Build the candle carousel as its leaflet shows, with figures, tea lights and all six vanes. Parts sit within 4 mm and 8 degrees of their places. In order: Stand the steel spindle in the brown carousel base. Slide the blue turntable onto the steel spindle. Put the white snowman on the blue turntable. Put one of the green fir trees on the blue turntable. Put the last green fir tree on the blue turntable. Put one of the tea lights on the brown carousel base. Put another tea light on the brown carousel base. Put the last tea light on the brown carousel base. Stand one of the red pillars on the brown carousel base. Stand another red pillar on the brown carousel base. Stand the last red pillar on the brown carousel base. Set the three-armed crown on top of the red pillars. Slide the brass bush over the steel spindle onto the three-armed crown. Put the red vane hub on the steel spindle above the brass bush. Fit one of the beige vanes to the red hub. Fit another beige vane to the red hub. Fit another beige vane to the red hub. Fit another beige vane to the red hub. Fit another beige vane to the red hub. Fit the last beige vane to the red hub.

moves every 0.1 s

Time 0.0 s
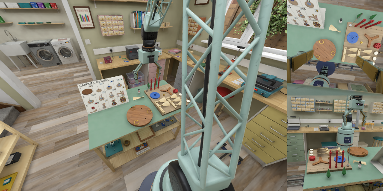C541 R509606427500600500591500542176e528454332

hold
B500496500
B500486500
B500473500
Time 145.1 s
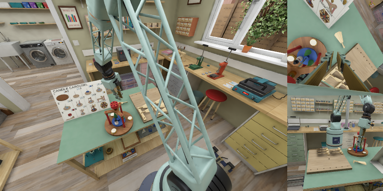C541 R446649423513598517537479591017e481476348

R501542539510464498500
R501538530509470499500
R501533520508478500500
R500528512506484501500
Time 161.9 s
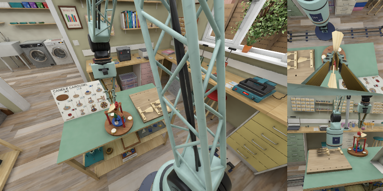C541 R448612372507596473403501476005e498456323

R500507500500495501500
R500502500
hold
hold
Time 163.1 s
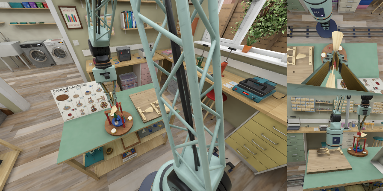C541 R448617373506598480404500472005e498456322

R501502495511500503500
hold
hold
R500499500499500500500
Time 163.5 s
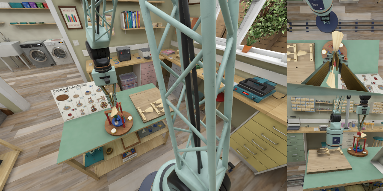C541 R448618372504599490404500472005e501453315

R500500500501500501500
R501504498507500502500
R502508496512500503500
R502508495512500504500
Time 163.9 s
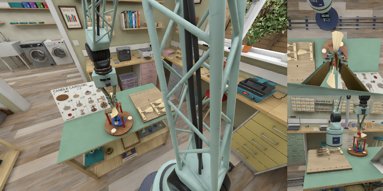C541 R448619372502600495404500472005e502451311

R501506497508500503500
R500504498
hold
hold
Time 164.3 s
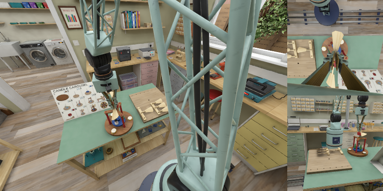C541 R448622370499600505404500472005e504450308

hold
hold
R500500500500500500515
hold
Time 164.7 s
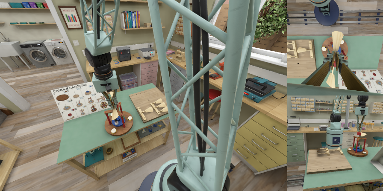C541 R448622371499600504404500472005e504450308

hold
hold
hold
hold
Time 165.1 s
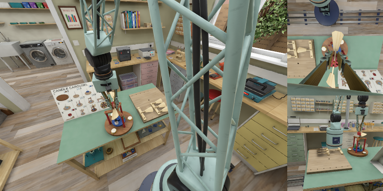C541 R448622371499600504404500472021e504450308

hold
R500491500
R501481500
R502470499500503500500
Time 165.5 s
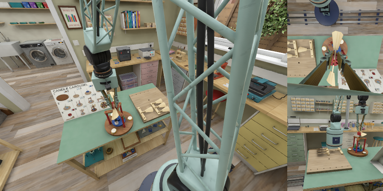C541 R449618371499600505404500472021e506449306

R503467500500507500500
R506473502500514500500
R510487505500522500500
R514503509499531499500
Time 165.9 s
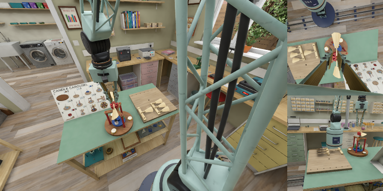C541 R451607371499600505400499492021e512446300

R517513511499538499500
R518518512500541499500
R518518511501541499500
R518518511501541499500
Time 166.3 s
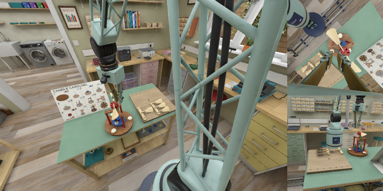C541 R459613376502600504413500549021e511448306

R517518512501541500500
R517518512501541500500
R518517511500541499500
R518518511500541499500
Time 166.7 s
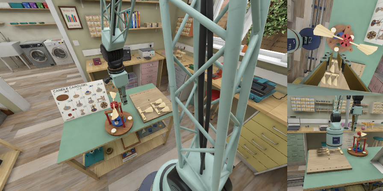C541 R466621381503600502458500591021e509450314

R517518511501541499500
R518517511501541499500
R518518512501541499500
R518518512501541499500
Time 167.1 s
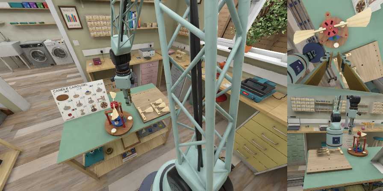C541 R474629386504600499518501598021e509453322

R518518511501541499500
R518517512501541499500
R518517512501541500500
R517517511501541500500
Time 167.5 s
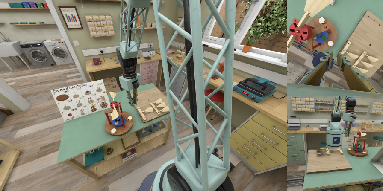C541 R481637391503600496572501569021e510457331

R518518511501541499500
R517518512501541499500
R517517512501541499500
R518517511501540500500
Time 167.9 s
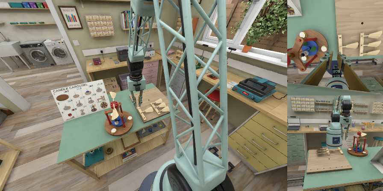C541 R489644396501600495599500514021e512461341

R518518511501540500500
R518518512501541499500
R518518511501541499500
R517517511501541500500
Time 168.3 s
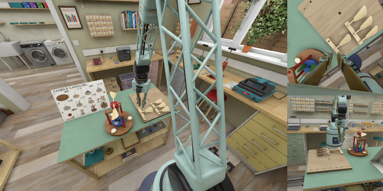C541 R496651400498600495592500462021e516465349

R518518511501540500500
R515522510501537499500
R511525508501532499500
R505523504501522499500
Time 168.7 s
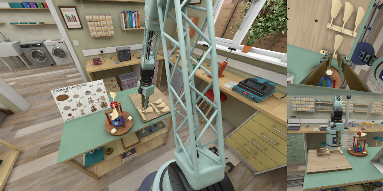C541 R503661405496600497552500414021e519470358

R502518501501512499500
R500510500501505500500
hold
hold
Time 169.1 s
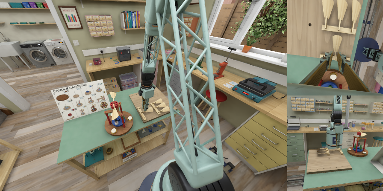C541 R503666405496600498541500409021e518473362

R500500499
hold
hold
R498504499
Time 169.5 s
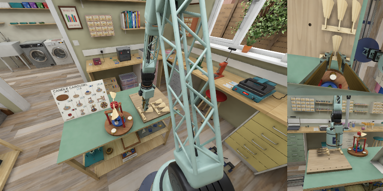C541 R504666405496600499542500409021e518473362

R497509497500501500500
R495514496
R494517496
R494515497501500500500
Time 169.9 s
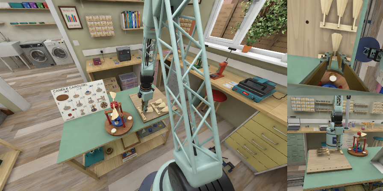C541 R502672404496600498541500409021e515476366

R495511499
R498505499
R499502500
hold
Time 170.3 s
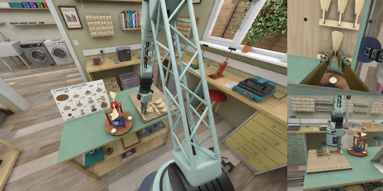C541 R500675403496600499541501409021e514478368

R500500500500500500479
hold
hold
hold
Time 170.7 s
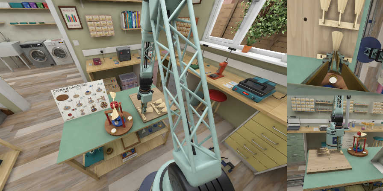C541 R500675403496600499541501409006e514478368

hold
hold
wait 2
R500492500
R499482500
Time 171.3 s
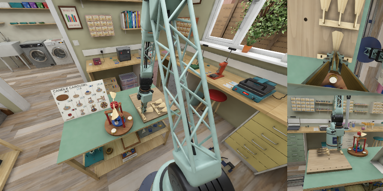C541 R500674403496600499541501409005e514478367

R497469499500499499500
R493460499501498498500
R483452497501496496500
R473450497502493494500
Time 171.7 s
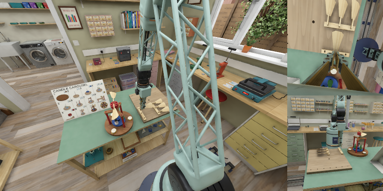C541 R497657403498600501544502410005e514467352

R467450496503491493500
R466450495503490493500
R466450495503491493500
R465451496503491493500
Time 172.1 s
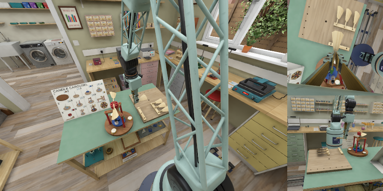C541 R483636401508599507555501417005e509457332

R465451495504491494500
R464453494504490494500
R460461487504491494500
R456472480504492495500
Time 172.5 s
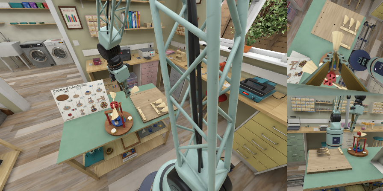C541 R467616398516598515566501425005e505452316

R459487475503493496500
R466499473502495497500
R476507480500497499500
R486507487
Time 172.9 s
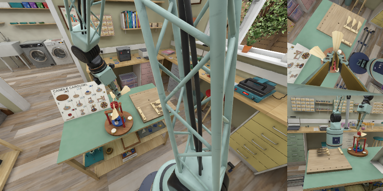C541 R453613388521595522572500430005e498452310

R494504494
hold
R500501500500500501500
hold
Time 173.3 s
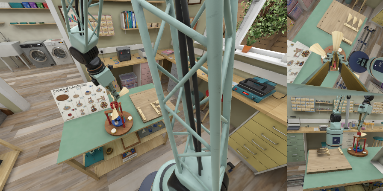C541 R451614386519596520572500431005e497452310

hold
hold
R499501498499499500500
R498503497499498500500
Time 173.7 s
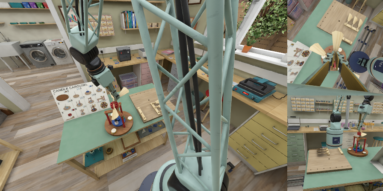C541 R451614386519596520572500431005e497452310

R498504497499499500500
R498504498
R499504499499500501500
R500504500497500503500
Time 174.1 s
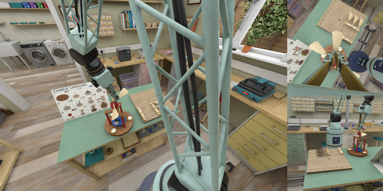C541 R450616385519596519573500432005e496453310

R503505502493500507500
R504505504489500510500
R503503504492500508500
R501501502497500504500
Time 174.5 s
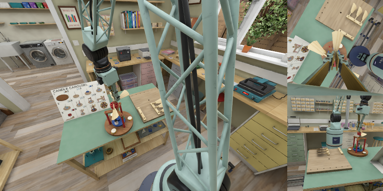C541 R451618386508599508573500432005e500453314

hold
hold
hold
hold
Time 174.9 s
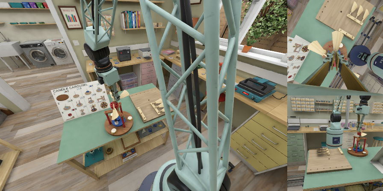C541 R451618386508599509573500432005e501453314

hold
R502504502495500504500
R504508503490500508500
R503509504490500509500
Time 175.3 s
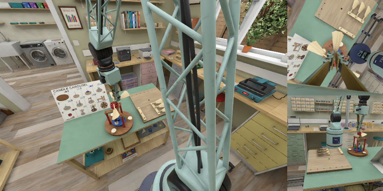C541 R452619387503600502573500432005e502453317

R501508502494500507500
R500504501
hold
hold
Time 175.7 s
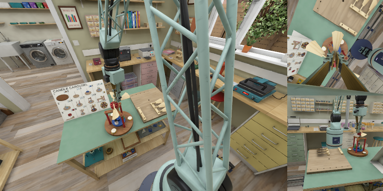C541 R452621387496600497573501432005e504454321

hold
hold
hold
hold
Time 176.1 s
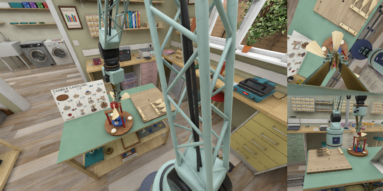C541 R452621387497600497573500432005e504454321

R500500500500500500515
hold
hold
hold
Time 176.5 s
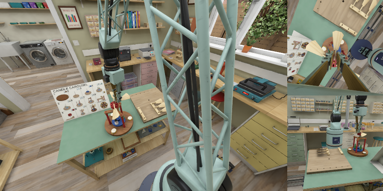C541 R452621387497600497573500432020e504454321

hold
hold
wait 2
R500492500
R501483500
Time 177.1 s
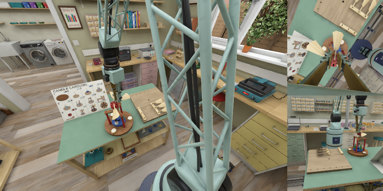C541 R453619387497600497573501432021e504454320

R504473501
R508470503499501500500
R518478505499502500500
R528493506499504500500
